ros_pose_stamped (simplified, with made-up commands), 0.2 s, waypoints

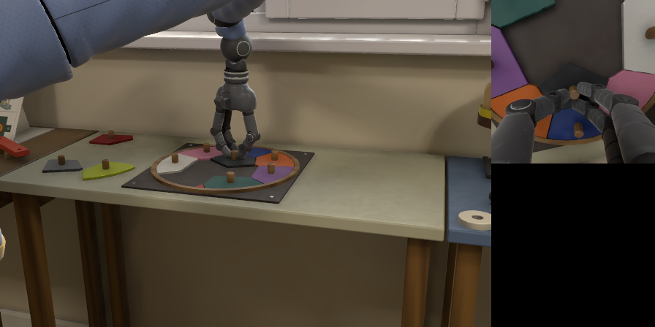R 829 -77 32, 2 5 -100, -10 99 5, 6, tips 0 -17 177, 15 15 178, -15 9 177. Base. Camera -231 -1037 455, 72 63 -31, 65 -76 -2
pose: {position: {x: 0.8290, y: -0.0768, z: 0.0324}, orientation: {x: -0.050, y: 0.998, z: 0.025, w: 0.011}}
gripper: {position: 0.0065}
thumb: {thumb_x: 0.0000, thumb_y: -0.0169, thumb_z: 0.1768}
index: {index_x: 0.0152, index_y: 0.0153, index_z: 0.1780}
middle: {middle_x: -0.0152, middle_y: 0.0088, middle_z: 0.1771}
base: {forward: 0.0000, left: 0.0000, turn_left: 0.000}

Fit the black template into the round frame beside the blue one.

pose: {position: {x: 0.8290, y: -0.0769, z: 0.0309}, orientation: {x: -0.050, y: 0.998, z: 0.025, w: 0.011}}
gripper: {position: 0.0056}
thumb: {thumb_x: 0.0000, thumb_y: -0.0179, thumb_z: 0.1768}
index: {index_x: 0.0152, index_y: 0.0143, index_z: 0.1780}
middle: {middle_x: -0.0152, middle_y: 0.0086, middle_z: 0.1770}
